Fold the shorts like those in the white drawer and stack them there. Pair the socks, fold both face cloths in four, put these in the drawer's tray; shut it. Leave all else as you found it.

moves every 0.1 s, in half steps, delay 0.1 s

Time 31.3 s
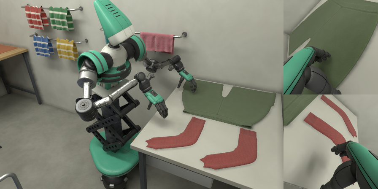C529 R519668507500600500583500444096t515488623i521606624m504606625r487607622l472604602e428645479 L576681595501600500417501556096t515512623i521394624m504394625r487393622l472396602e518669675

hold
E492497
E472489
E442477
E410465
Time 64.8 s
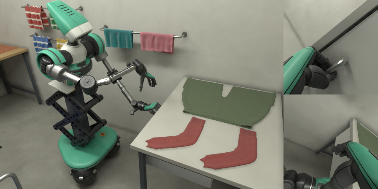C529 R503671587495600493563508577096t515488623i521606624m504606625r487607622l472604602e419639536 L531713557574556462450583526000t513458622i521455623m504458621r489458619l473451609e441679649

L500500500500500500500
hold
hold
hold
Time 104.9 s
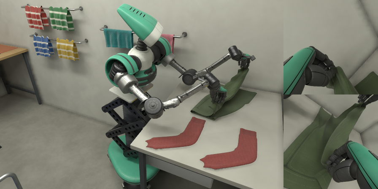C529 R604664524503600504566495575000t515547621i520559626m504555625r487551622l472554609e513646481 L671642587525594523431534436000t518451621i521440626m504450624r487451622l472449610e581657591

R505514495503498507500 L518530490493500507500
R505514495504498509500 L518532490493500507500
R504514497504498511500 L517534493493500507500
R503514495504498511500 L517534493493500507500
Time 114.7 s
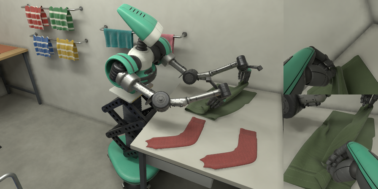C529 R598671528458587526563507578000t515547621i520558626m504556625r487551622l472554609e523643491 L674665584506599509437511423000t518451621i521440626m504450624r487451622l472449610e581654587

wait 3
R500500500500500502500 L504504499500500502500
R502502498503500506500 L509508496499500504500
R506502497503500507500 L515512491500498508500
R507504497504500509500 L518514488500498510500
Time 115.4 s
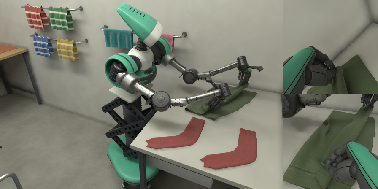C529 R598671528457586527563507578000t515547621i520558626m504556625r487551622l472554609e524643492 L674666583505600508437510423000t518451621i521440626m504450624r487451622l472449610e582653587

R508504498504498509500 L520514488500500510500
R506506497504498509500 L518514490500500510500
R506504497503500507500 L518514490502500510500
R504504497504500509500e515476515 L518514488500500510500
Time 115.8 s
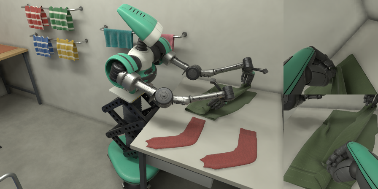C529 R600672527451582529562509578000t515547621i520558626m504556625r487551622l472554609e528639496 L678670581497600509437505423000t518451621i521440626m504450624r487451622l472449610e586645587

R504504497503500507500 L516512489500500508500
R504502499503500506500 L511508494499500506500
L506504499
hold
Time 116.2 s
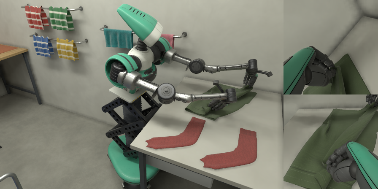C529 R601672527446578532561510578000t515548621i520559626m504556625r487551622l472554609e531635499 L681673578490599509436501423000t518451621i521440626m504450624r487451622l472449610e591634588

hold
hold
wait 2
R500500498
hold
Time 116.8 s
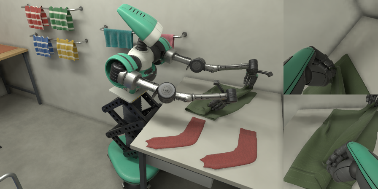C529 R601672527446578532561510578000t515548621i520559626m504556625r487551622l472554609e531635500 L681673578490599509436500423000t518451621i521440626m504450624r487451622l472449610e591633588

hold
hold
Rt505529482i500477489m501491495r500501500l500501500 Lt502473482i498525489m501506496r500498500l500498500
R500500500t503510494i500490495m501500498r500508501l499507500 Lt499492494i499512494m501496499r500491501l500494500
Rt501486502i501505499m501510500r500511500l500513500 Lt497516502i499497498m500486501r500484500l499484500
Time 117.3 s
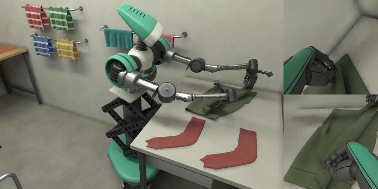C529 R601673527446578532561510578000t515548621i519559625m503556624r487553622l472556609e531635500 L681673578490599509436500423000t520451621i524440626m504450623r487448622l473447610e591633588

Rt500477504i502510500m501513501r500515500l501515500 Lt495525503i498491499m500482502r500481500l500483500
Rt500474504i501511501m500513502r500512499 Lt496528504i499490500m500482502r500489499
Rt500486502m500506501l501506500 Lt498515502i499493501m500491501r500494500l501494499
Rt500496500i500502500m500501500r500503500 Lt500504501m500497500
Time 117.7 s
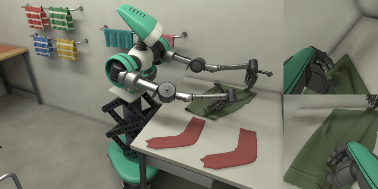C529 R601673527446578532561510578032t515523625i521570626m504570626r487569621l473571609e531635500 L681673578490599509436501423032t515477624i521430625m504430625r487431622l473430609e591633588

Lm500501500r500499500
Lt500498500
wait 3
R506496497497500494500t500499500i500501500m500501500r500501500l500502500 L504496497500500498500t500501500i501499500m500498500r500499500l499498500
R513494491494500489500t500498500i500503500m500503500r500503500l500503500e500488492 L507492493497502494500t500503500i501497500m500497500r500497500l499496500
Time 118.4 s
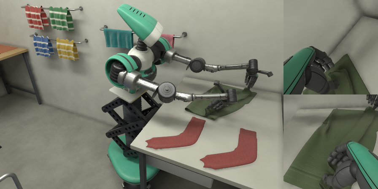C529 R601673526447578532561510578031t515524624i521569625m504570625r487570622l473572610e531635500 L681673578490599509436501423031t515476624i520430626m504431625r487430622l473429609e591633588

R518492488493500485500t500497500i500504500m500504500r500504500l500504500e497482486 L511488492496502491500t500504500i500496500m500496500r500496500l500495500
R522490486490500482500i500502500m500502500l500502500e497484482 L510486490494504489500t500502500i500498500m500498500r500498500l500498500
R522488486490500478500t500495500i500504500m500504500r500504500l500504500e493490477 L510482490494504489500t500505500i500496500m500496500r500495500l500496500
R521486484490500478500t500497500i500502500m500502500r500502500l500502500e490494478 L508482490493504487500t500502500i500498500m500498500r500498500l500498500
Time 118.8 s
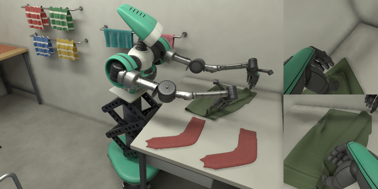C529 R605671524456586526562508578037t515521624i521573625m504573625r487574622l473575610e531632498 L684670576497600505435502424037t515479624i521427626m504427625r487426622l473424609e590634587

R518484486490500480500t500496500i500504500m500504500r500504500l500504500 L506480491496504489500t500504500i500496500m500496500r500496500l500496500
R518484486490500482500i500502500m500502500r500502500 L503482493498504492500i500498500m500498500r500498500l500498500
R518480486491500483500t500497500i500503500m500503500r500503500l500503500 L503478493498504492500t500504500i500497500m500497500r500497500l500497500
R516478489491500483500 L503478493498504492500t500502500
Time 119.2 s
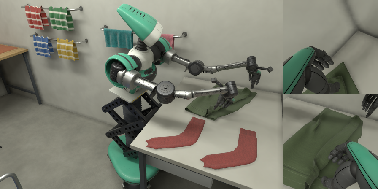C529 R610668520471594519563504577046t515517624i521577625m504577626r487578622l473580610e529630493 L686666574505600503433505426046t515484624i521422626m504423625r487422622l473420609e588638586

R514476489491500483500t500497500i500503500m500503500r500503500l500502500 L503476493498504492500t500503500i500497500m500497500r500497500l500497500
R514474489493500483500 L501476494499504494500
R512472489493500483500t500497500i500502500m500502500r500502500l500503500 L499476494499504494500t501502500i500498500m500498500r500498500l500498500
R511470492493500485500i500502500m500502500r500502500 L499474494499504494500t501502500i500498500m500498500r500498500l500498500
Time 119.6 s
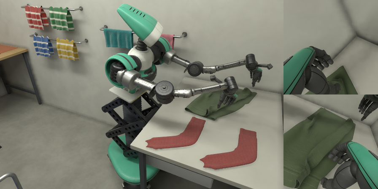C529 R614663518481597514564502577051t515514624i521580625m504580626r487580622l473582610e528629491 L686661573510600501431508428051t514486624i521420626m504420625r487419622l473417609e588639586

R507472493493500487500 L499478496499504494500
R505478495496500491500 L500482498499502494500t500501500
R504488497497500494500
L500496500
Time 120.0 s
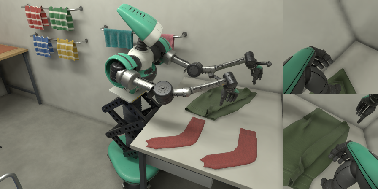C529 R615658516489599509564500577054t515512624i521581625m504582626r487582622l472584610e526628488 L686657572514599500430510429054t515488624i521418626m504418625r487418622l473415609e587640585

hold
hold
R498498500 L498496500
R498488500e500498508 L498486500e501488506
R498472500e500488520 L498470500e500466510
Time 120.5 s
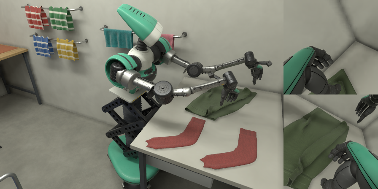C529 R615658516490599509564500577054t515512624i521581625m504582626r487582622l472584610e526628488 L686657572514599500430510429055t515488624i521418626m504418625r487418622l473415609e587639585

R498456502e500472531 L499454504500500498500e496444511
R497446505e501460536 L496444503e496432511
R496446503e501454535 L498446502e496428511
R498456500e500454531 L500456500e496432511
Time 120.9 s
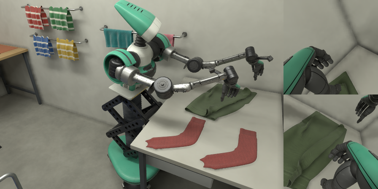C529 R615649516490599509564499577054t515512624i521581625m504582626r487582622l472584610e526622493 L686648572515599500430511429055t515488624i521418626m504418625r487418622l473415609e587630587

R500464500e499454527 L500464500e496436511
R500464500e499452527 L500462500e496434511
R500460500e501446528 L500458502e496430511
R498460502e502444530 L500458502e496426511
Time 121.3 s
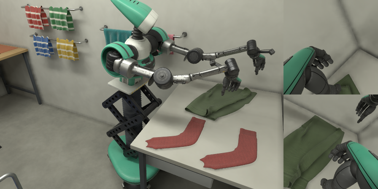C529 R615640516490599509564499577054t515512624i521581625m504582626r487582622l472584610e526612499 L686639572515599500430511429055t515488624i521418626m504418625r487418622l473415609e586615589

R498462500e502442530 L500462500e498422511
R500466500e502438530 L500468500e498420511
R500478500e504442530 L500478500500500502500e498424511
R500492500500500502500e504468522 L500494500e501454506
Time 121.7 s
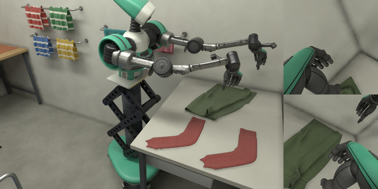C529 R615632516490599509564499577054t515512624i521581625m504582626r487582622l472584610e527599506 L686630572515599500430510429055t515488624i521418626m504418625r487418622l473415609e585598592

R500502500
hold
hold
hold
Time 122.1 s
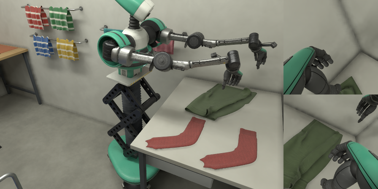C529 R615631516489599509564500577054t515512624i521581625m504582626r487582622l472584610e527595509 L686630572514599500430510429055t515488624i521418626m504418625r487418622l473415609e585593592

R491496494500500498500t500499500i500501500 L484500491502506498500t500499500i500501500m500501500r500501500l500502500
R481498487498502498500m500501500r500501500l500501500 L468504482503514495500t500493500i500503500m500502500r500504500l500504500
R474504481498504498500e469552457 L449514469505522495500t500497500i500504500m500504500
R467504476500506498500t500499500i500501500m500501500r500501500l500501500e461550448 L436516464505526495500t501486498i500507499m500504499r500505500l500505500e456612505
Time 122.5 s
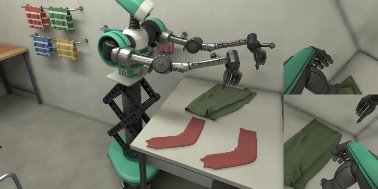C529 R614631515490599509564500577055t515512624i521582625m504582626r487582622l472584610e526599506 L684631570515599501427512433052t515486624i521419626m504419625r487419622l473417609e583603591

R460506475500506498500m500501500r500501500e458548451 L430522463505528495500t500499500i500502500m500501500r500502500l500503500e459602522
R459504476498506498500t500498500i500501500m500501500r500501500l500501500 L428522463507530493500t499498500i500504500m500505500r500504500l500504500e467586537
R459506477498506498500i500501500 L428524465507530493500r500504500l500503500e472574546
R462504475500506498500i500501500m500501500r500501500 L430524467505530495500t500497500i500505500r500505500l500505500e478560553
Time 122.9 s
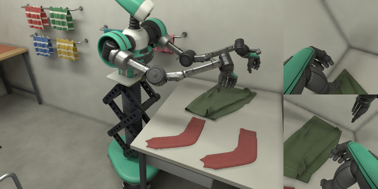C529 R606633510492599507567500574057t515511624i521583625m504583626r487583622l472586610e517610496 L670635563521598502416519449041t515480624i521424625m504423625r487423622l473422609e574625595

R462506473500506498500l500501500 L432528466505530495500t500499500i500502500r500504500e485548558
R462506473498506498500t501499500i500501500m500502500r500502500 L432528466507530495500t501488498i500506499m500503500r500505500l500505500e489538559
R460506475498506500500m500501500e459520469 L431528469507530495500t500500501i500502500m500501500r500502500l500502500e483536550
R460506475498506500500t500499500i500502500m500501500l500501500 L431528471505530495500t500497500i500504500m500504500r500504500l500504500e475536540
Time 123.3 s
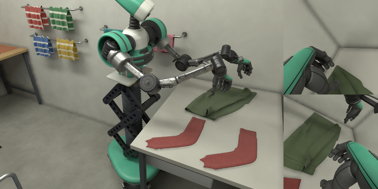C529 R597635504494600506571500571060t515510624i521584625m504584625r487585622l472587610e507618488 L654640555527596501407526473029t515474623i521431625m504428625r487430622l473428609e569638609

R462504475498506498500t500499500i500501500 L433528470505530495500t499499501i500503501m500504501r500504500l500504500
R462506475498506498500t500499500i500501500m500501500r500501500 L435530470507530495500t500496500i500504500m500504500r500505500l500505500
R462506475500506498500t500499500 L435530470507530493500t500496500i500505500m500505500r500504500l500504500
R462506475500506498500t500498500i500501500m500501500l501501500 L433530470505528493500t500496500i500505500m500506500r500504500l500504500
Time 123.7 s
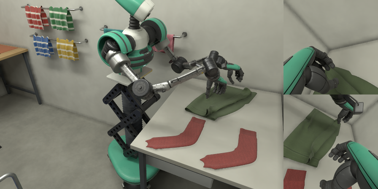C529 R590636499495600505574501568061t515509624i521585625m504585625r487586622l472588610e500621484 L641646549531595499405531492025t515473624i521434626m504432626r487434622l473432609e564644615

R460506475498506498500t500499500m500501500 L431530473503526493500t500496500
R460506475498506498500t500499500i500501500m500502500r500501500 L432530475501522494500t500495498i500503499m500501499r500503500l500503500
R462506475498504498500t500499500i500501500m500501500 L430532475499520494500t502481494i499511497m500505498
R462506473498504500500i500501500m500501500r500502500l499502499 L428532475499518494500t500497500i500503500m500505500r500503500l500503500
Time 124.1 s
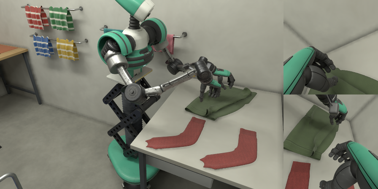C529 R581637494497600504577500564064t515508624i521586625m504586625r487586622l473588610e491625480 L627652543536593495407536511014t515468624i521439625m504437625r487439622l473436609e557649621

R460506473498506500500t500499500 L426532476499516494500m500503501e472514526
R460506475498506498500t500499500i500501500m500501500 L426534476497516494500t499503501i501500500m500499500r500503500l500503500
R462506475498506498500t500499500 L430536475497518494500t502485494i499510497m500504498
R462506475498506498500t500498500i500502500m500501500l500504499 L432540477499518494500t500499501i500503500m500505500r500504500l500503500
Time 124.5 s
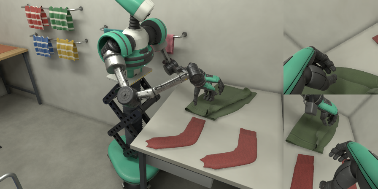C529 R572639487498600502579500561066t515507624i521587625m504587625r487588622l473587610e480627477 L610660536540591489412541524004t515462623i521444625m504441625r487442622l473440609e549653628

R460506475498506498500m500501500 L439542479498516492500i500501501m500503501r500506500l500504500
R460506475498506498500m500501500r500501500l500504499 L447546480499516494500t499503503i500502501m500503501l500504500
R462506475500506498500m500501500 L457552480497516496500t500498501i500503500m500504500r500504500l500504500
R462506475500506500500t500499500m500501500 L464554481497516496500t500496500i500503500m500505500l500503500
